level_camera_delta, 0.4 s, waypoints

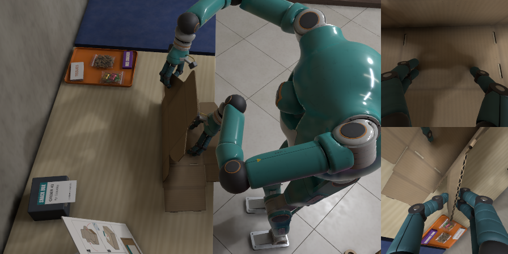R -30 1015 934, -24 94 -26, -64 -35 -68, 0, tips 0 1 142, 12 18 145, -12 14 145. L 57 1149 775, -57 82 -4, 0 5 100, 101, tips 0 60 145, 12 -57 147, -12 -59 146. Base. Camera 1171, 3 81 59, 100 -4 0

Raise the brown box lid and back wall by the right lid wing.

R488498500479515477500t500515491i500489497m500483492 L500509498500500499485t500495501i500500500m500506502 B500500500
